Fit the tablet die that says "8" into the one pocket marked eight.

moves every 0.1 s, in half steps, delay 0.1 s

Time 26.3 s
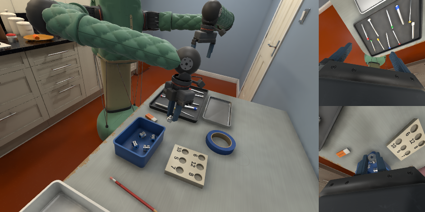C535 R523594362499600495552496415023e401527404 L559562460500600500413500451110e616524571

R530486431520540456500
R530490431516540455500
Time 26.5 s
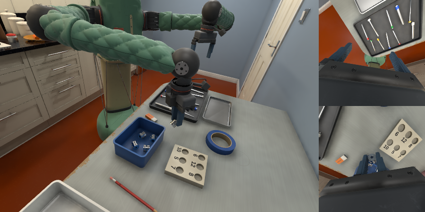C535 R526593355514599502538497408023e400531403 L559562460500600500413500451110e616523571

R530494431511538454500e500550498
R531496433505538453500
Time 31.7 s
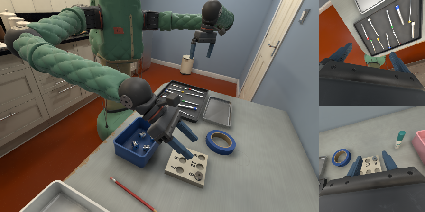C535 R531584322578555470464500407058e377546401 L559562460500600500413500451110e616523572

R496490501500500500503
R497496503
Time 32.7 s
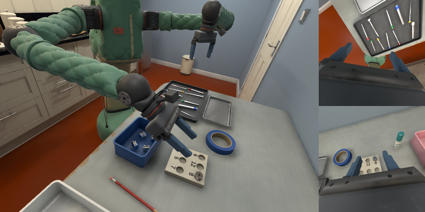C535 R531583322578555470464500407061e376546401 L559562460500600500413500451110e616523572

hold
hold
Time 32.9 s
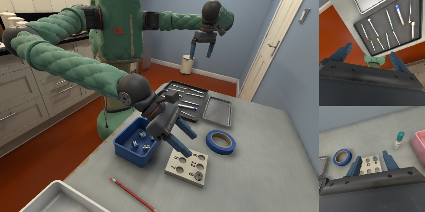C535 R531583322578555470464500407061e377546401 L559562460500600500413500451110e616523572

hold
hold
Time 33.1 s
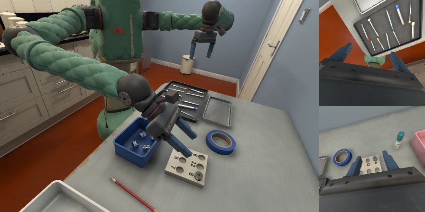C535 R531583322578555470464500407061e377546401 L559562460500600500413500451110e616523572

hold
hold
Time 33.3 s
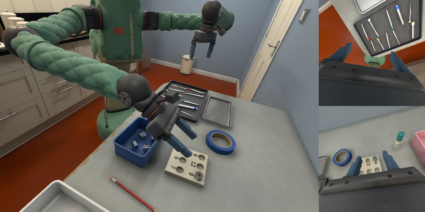C535 R531583322578555470464500407061e377546401 L559562460500600500413500451110e616523572

hold
hold
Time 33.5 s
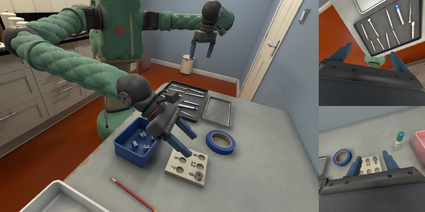C535 R531583322578555470464500407061e377546401 L559562460500600500413500451110e616523572

done
